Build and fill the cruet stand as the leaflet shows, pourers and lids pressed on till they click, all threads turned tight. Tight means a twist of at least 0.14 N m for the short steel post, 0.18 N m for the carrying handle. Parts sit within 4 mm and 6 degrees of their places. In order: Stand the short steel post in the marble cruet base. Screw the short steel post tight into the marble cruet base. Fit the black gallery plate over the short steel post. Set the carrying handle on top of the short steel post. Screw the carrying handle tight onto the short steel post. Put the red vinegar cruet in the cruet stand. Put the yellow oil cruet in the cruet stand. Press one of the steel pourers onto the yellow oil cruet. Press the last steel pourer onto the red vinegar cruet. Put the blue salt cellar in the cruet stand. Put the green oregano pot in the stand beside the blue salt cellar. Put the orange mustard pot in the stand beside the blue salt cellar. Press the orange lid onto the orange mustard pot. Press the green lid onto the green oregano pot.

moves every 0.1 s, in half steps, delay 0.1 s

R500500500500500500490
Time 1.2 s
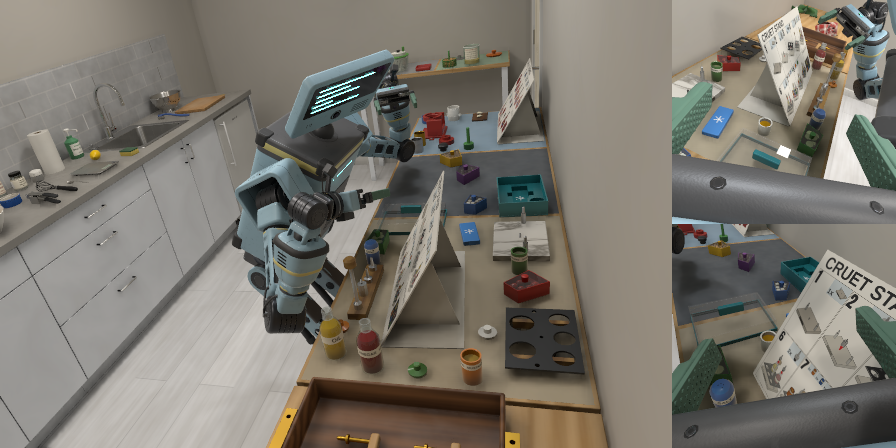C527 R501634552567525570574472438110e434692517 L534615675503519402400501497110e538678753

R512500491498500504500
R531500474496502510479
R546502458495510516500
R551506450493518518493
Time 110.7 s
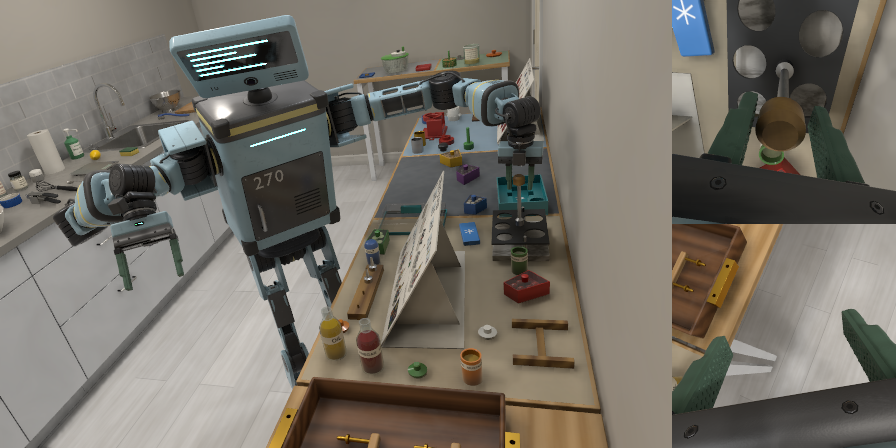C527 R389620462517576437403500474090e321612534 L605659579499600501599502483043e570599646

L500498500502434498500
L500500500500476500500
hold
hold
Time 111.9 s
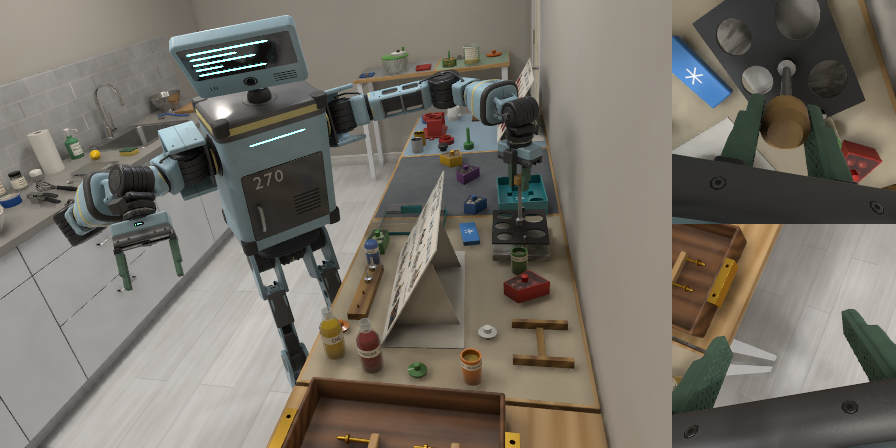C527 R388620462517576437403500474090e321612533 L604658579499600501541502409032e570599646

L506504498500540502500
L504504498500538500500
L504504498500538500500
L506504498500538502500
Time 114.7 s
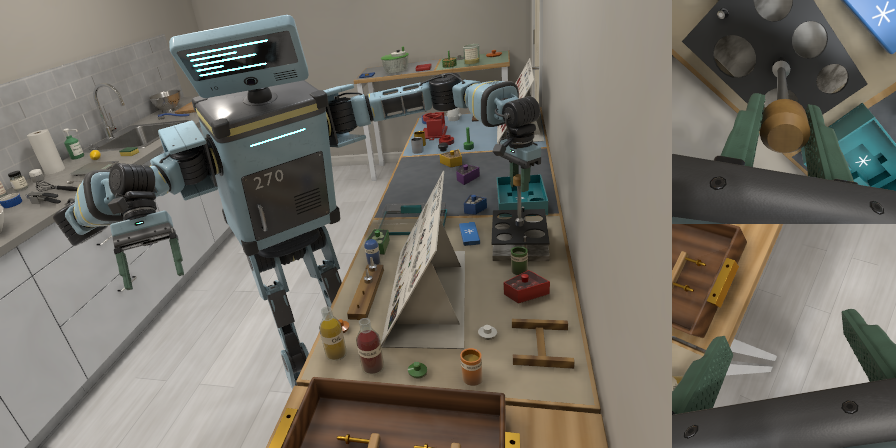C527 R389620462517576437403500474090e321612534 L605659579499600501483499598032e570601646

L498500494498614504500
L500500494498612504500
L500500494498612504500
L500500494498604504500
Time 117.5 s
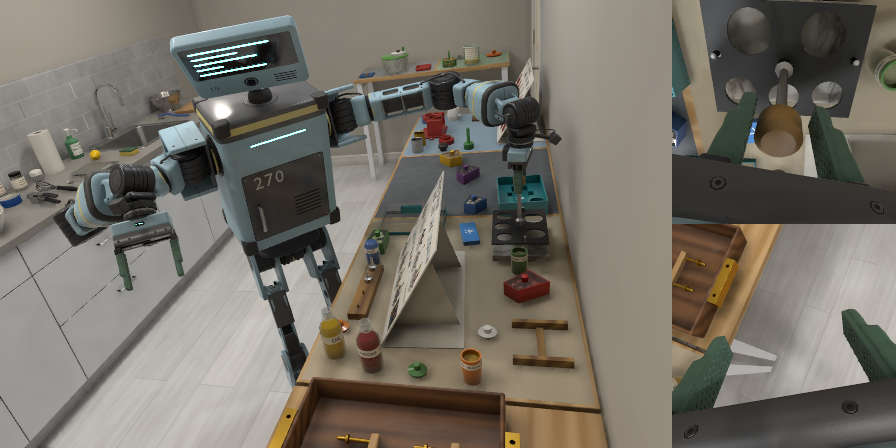C527 R389620462517576437403500474090e321613533 L605659578499600502475501403044e570600646

L500500500502388498500
L500500500500388498500e500494498
L500500500502388496500
L500500500502388496500
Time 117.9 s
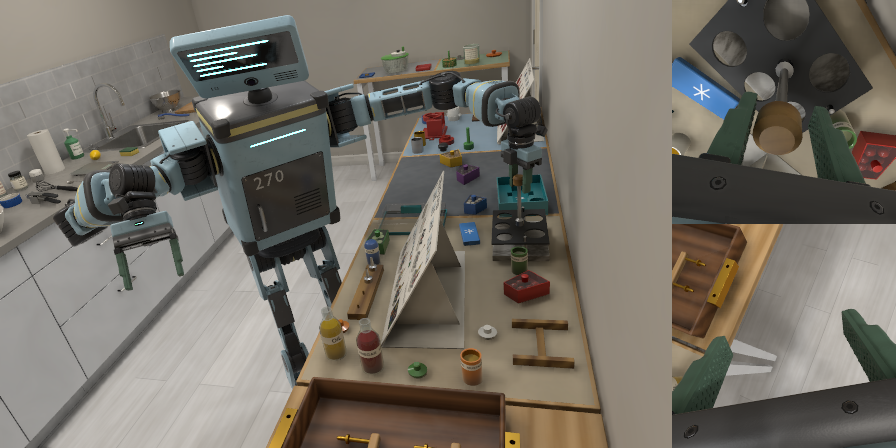C527 R389620462517576437403500474090e321612534 L605658578499600501555502416044e570599646

L500502500502388496500
L500500500502388496500
L500500500502388496500e500492498
L500500500502396498500
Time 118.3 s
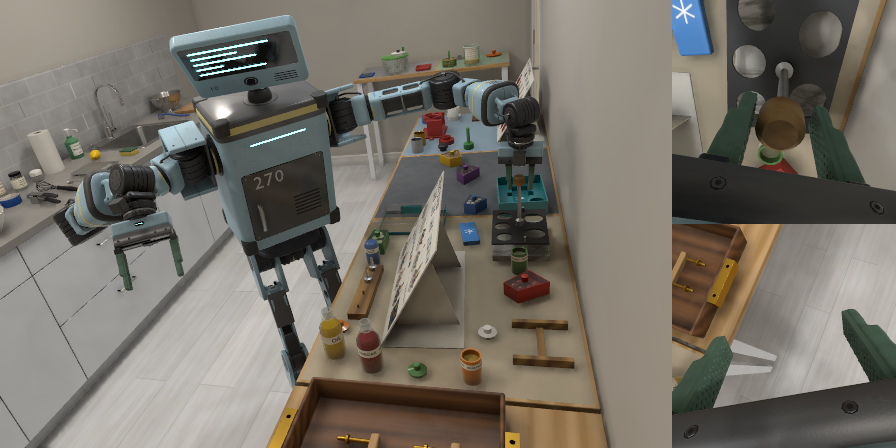C527 R389620462517576437403500474090e321612533 L605659578499600501599501484044e570599646

L500498500500434498500
L500498500500476500500
hold
hold
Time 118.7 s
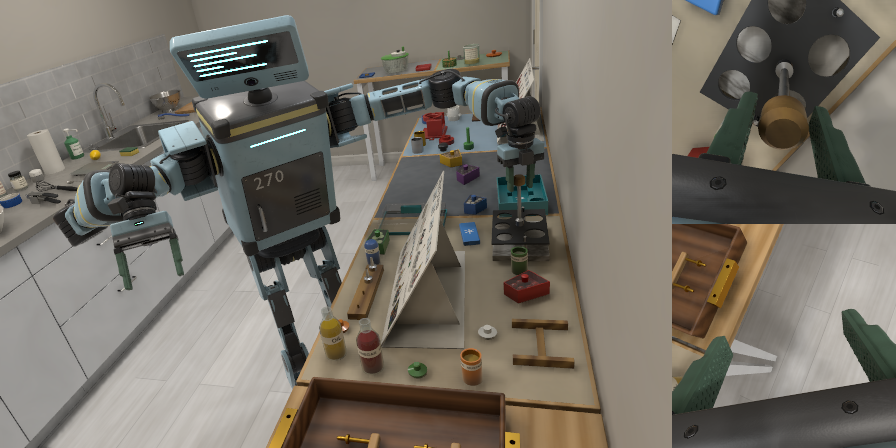C527 R389620462517576437403500474090e321612533 L605659578499600501599501513044e570599645

L500502500500546500485
L500500500498592502500
L500500502498610504500
L504500502498610504500
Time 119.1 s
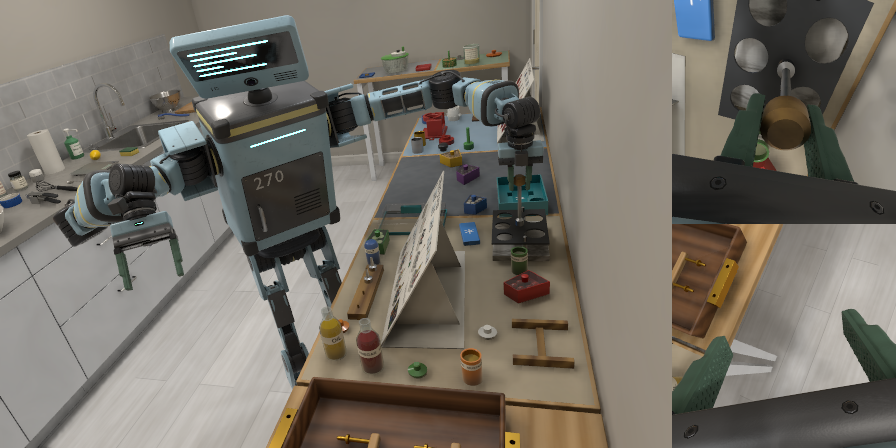C527 R388621462517576437403500474090e321613533 L604659578499600501592501461032e570600646

L504500500498612504500e498498498
L504500500498608504500
L506502500498582502500
L506502500500554502500
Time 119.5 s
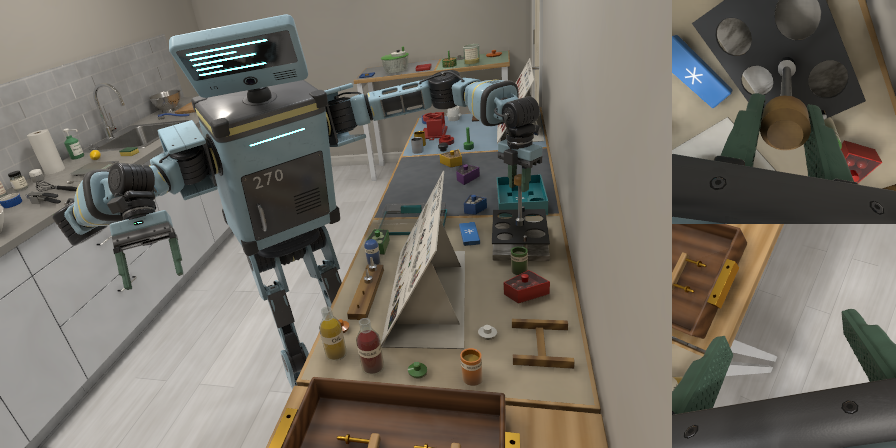C527 R389620462517576437403500474090e321612534 L604659579499600501542502409032e570600646

L506502498500540500500
L506502498500536500500
L506502498500536502500
L506502498500542502500
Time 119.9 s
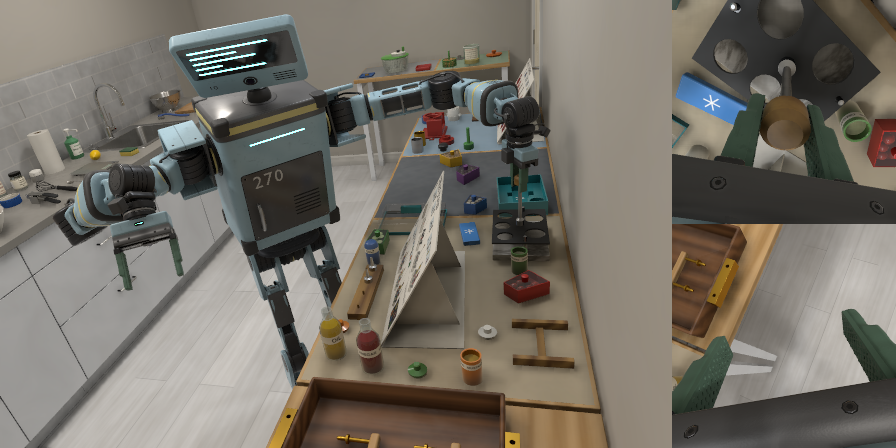C527 R389620462517576437403500474090e321612534 L604659579499600501514502401032e570600646

L504502496498568502500
L504502496498596502500
L504502496498608502500e500496498
L504504494498606504500
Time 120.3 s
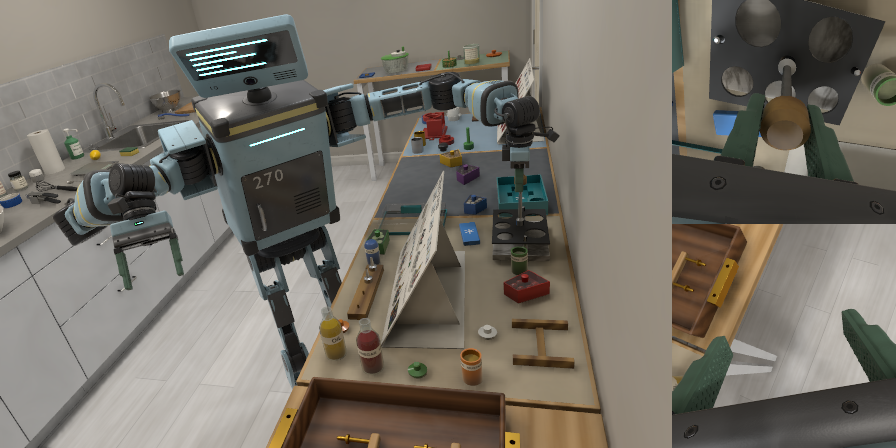C527 R389620462517576437403500474090e321612534 L604659579499600502454501411032e570600646

L504502492498582502500
L504502490498556502500
L502502490498542502500
L502502490498538500500
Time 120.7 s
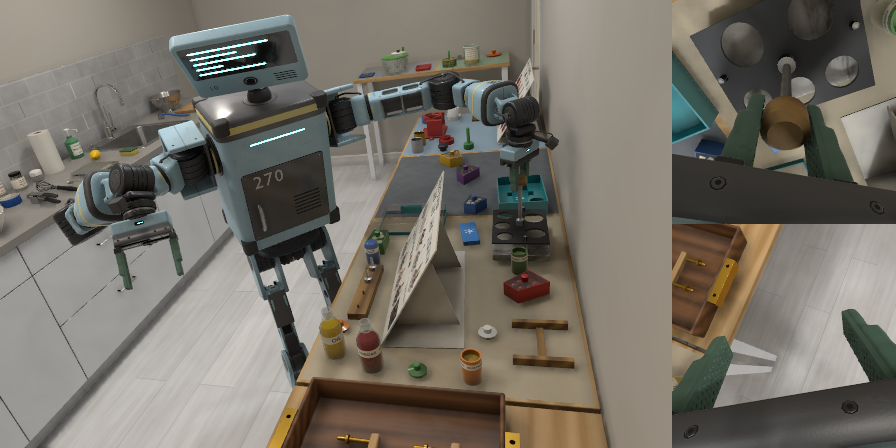C527 R389620462517576437403500474090e321612534 L605659580498600502418500443032e570601646

L502502490498536500500
L503502488498542502500
L503502488496568502500
L503502488496596502500
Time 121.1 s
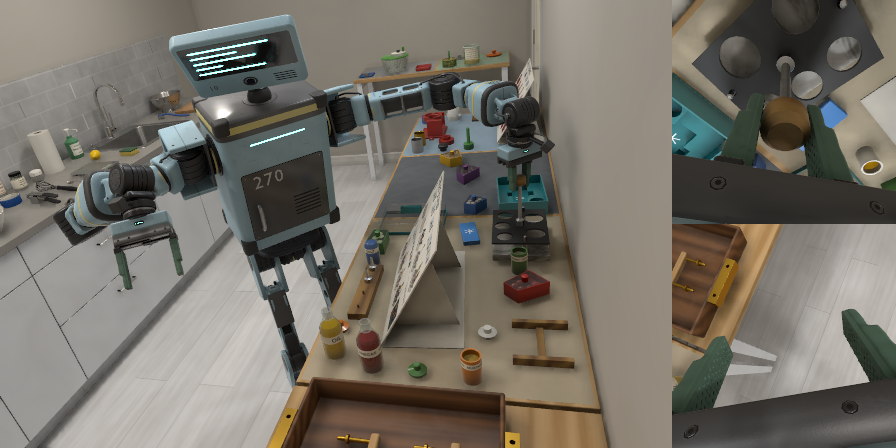C527 R389620462517576437403500474090e321612534 L605659580499600502403499476032e570601646

L503500488496610504500e498496498
L502500490496612504500
L500500492496612504500
L500500492498608504500
